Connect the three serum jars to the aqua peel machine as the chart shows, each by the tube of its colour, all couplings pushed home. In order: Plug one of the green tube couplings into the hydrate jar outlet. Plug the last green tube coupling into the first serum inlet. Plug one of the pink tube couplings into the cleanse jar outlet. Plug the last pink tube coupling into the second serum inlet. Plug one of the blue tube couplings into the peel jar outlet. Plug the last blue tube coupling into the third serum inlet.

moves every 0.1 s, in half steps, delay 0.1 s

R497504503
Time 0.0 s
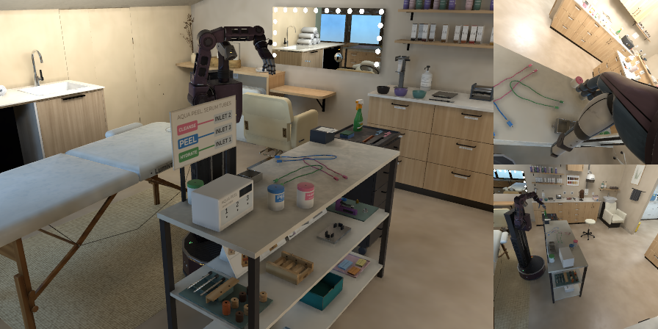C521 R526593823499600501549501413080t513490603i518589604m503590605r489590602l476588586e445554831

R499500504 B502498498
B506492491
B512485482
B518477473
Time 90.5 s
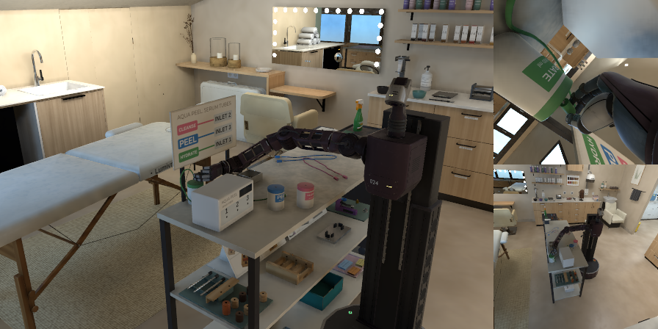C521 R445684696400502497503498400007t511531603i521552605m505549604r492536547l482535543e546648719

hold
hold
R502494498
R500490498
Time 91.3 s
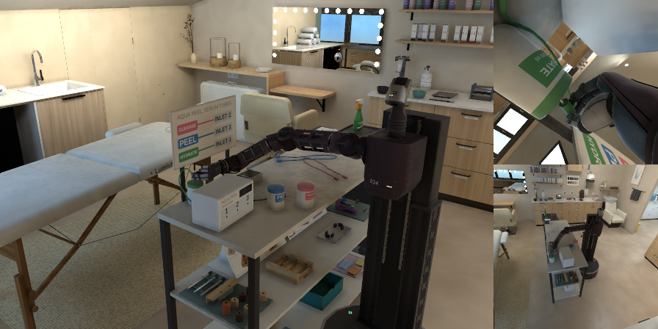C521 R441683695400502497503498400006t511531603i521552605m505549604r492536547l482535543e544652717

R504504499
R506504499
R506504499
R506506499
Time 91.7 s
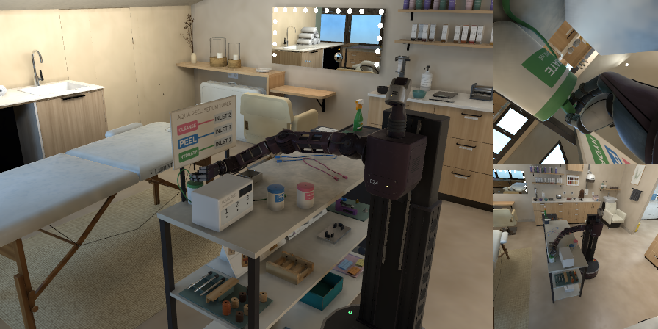C521 R441684695400502497503498400007t512531603i521552605m505549604r492536547l482535543e544652717

hold
R504506499
hold
hold
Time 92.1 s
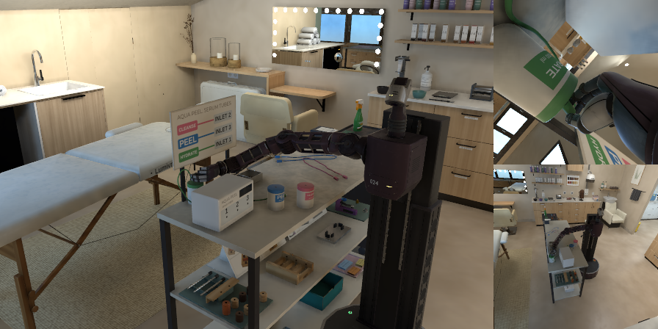C521 R441684695400501497503498400007t512531603i521552605m505549604r492536547l482535543e544653716

hold
R506504499
R508502500
R510502500
R510502500
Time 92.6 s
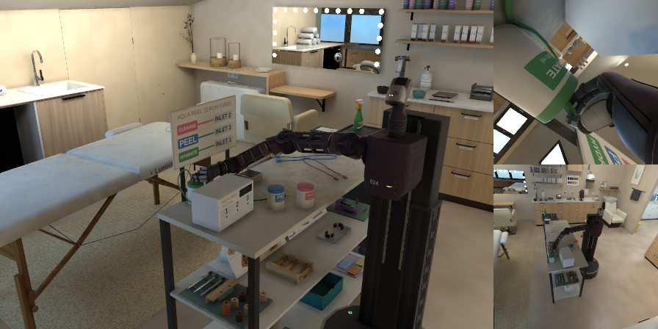C521 R442684695400501497503498400007t511531603i521552605m505549604r492536547l482535543e544652717

R512504501
R512504501
hold
R506506499
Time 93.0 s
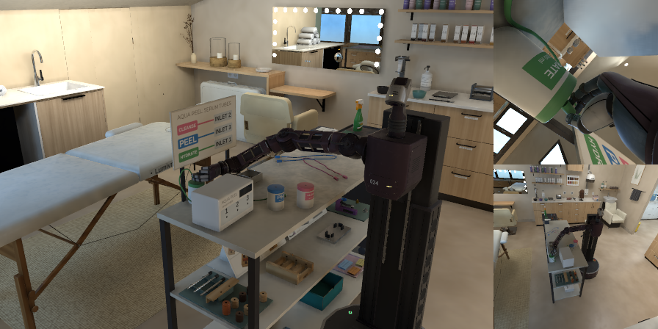C521 R443684696400501497503498400007t511531603i521552605m505549604r492536547l482535543e545650718

hold
hold
R504504499
hold
R504502499t506517493m500492496
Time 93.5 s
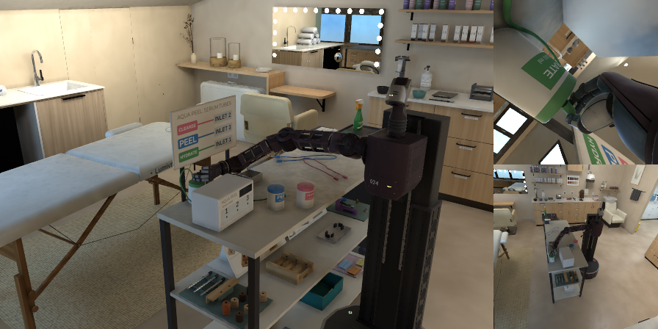C521 R443684696400501497503498400007t511531603i521552605m505549604r492536547l482535543e545650718

hold
hold
R504502499
hold
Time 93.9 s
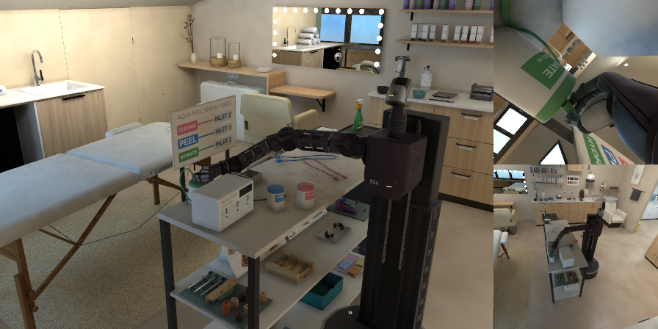C521 R444683696400501497503498400007t512531603i521552605m506549604r492536547l482535543e545650718

hold
R504500499
hold
hold
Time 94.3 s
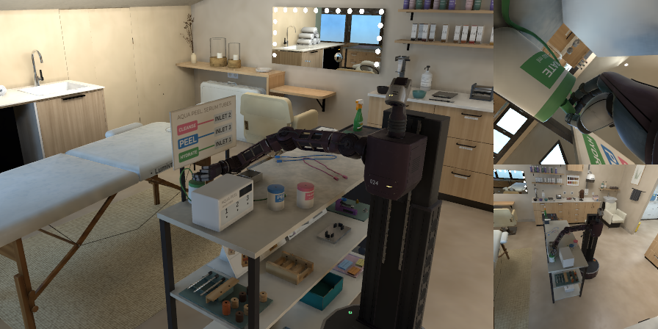C521 R444683696400501497503498400007t513531603i521552605m506549603r492536547l482535543e545649718

R502500498
hold
hold
hold
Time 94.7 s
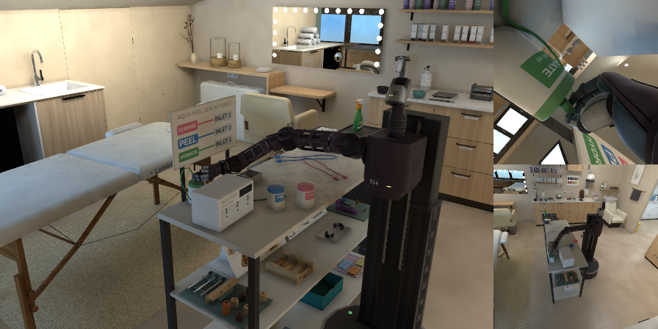C521 R443683696400501497503498400007t513531603i521552605m506549603r492536547l482535543e545649718

Rt504515495i498490497m499494498
Rt504513495i498491497
Rt504512496i498492497m499495498
R504500499t503511496m500496498
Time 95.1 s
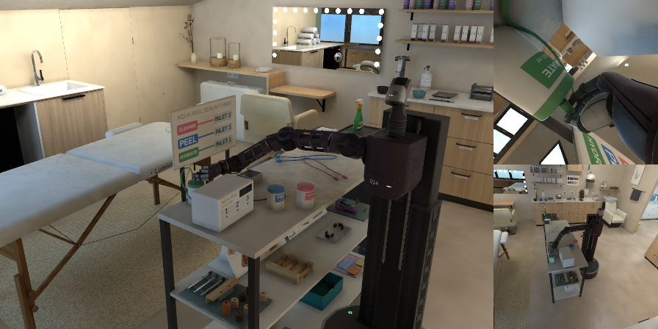C521 R443683696400501497503498400007t513531604i520553606m505548603r492536547l482535543e545649718

hold
Ri499493498m500497499
Rt502511496
hold
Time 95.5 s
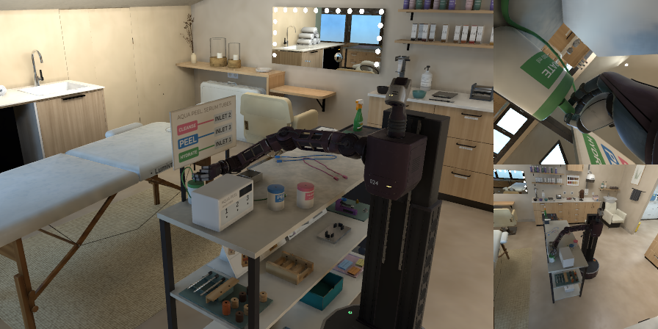C521 R443683696400501497503498400008t513530604i520553606m505548603r492536547l482535543e545649718

R506502499t502510497
Rm500498500
R509504498
R509504498
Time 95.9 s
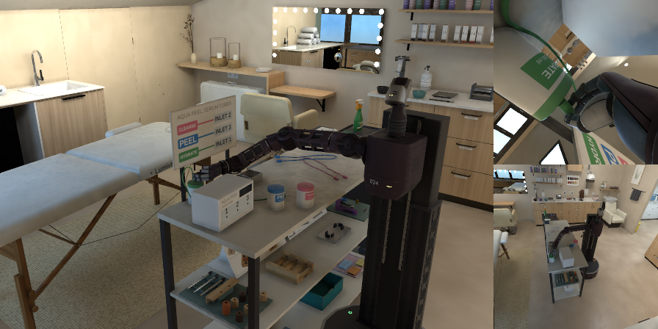C521 R444683696400501497503498400008t513530604i520553606m505548604r492536547l482535543e545649719

R508504500
hold
hold
R504502499
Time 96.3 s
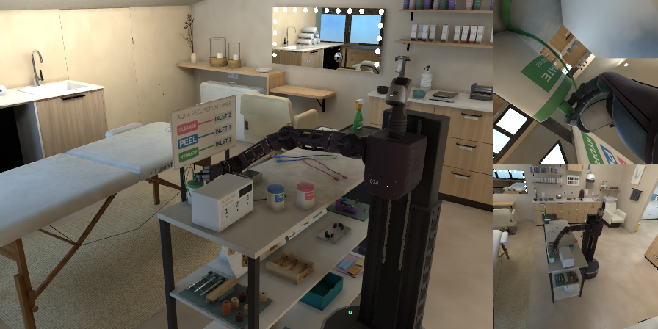C521 R445684696400501497503498400007t513531604i520553606m505549604r492536547l482535543e545649719

hold
hold
hold
Rt501509497i499493498m500497498
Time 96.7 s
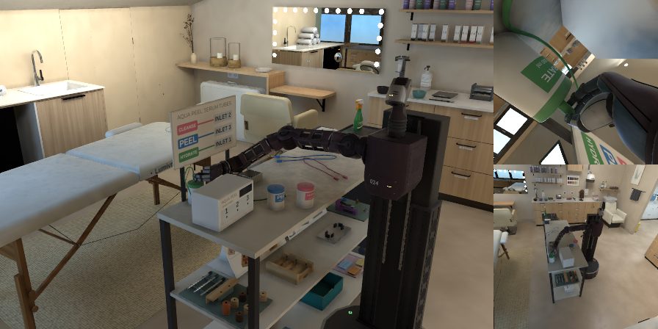C521 R445684696400501497503498400007t513531604i520553606m505549604r492536547l482535543e546648719

hold
R504502499
R506504499
R506504499
R506506499
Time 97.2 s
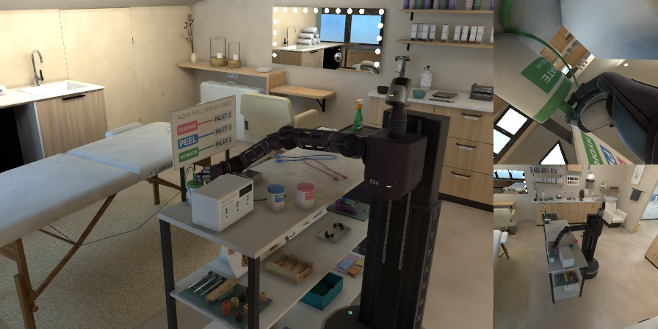C521 R445684696400501497503498400007t512531604i520553606m505549604r492536547l482535543e546648719

hold
hold
hold
hold
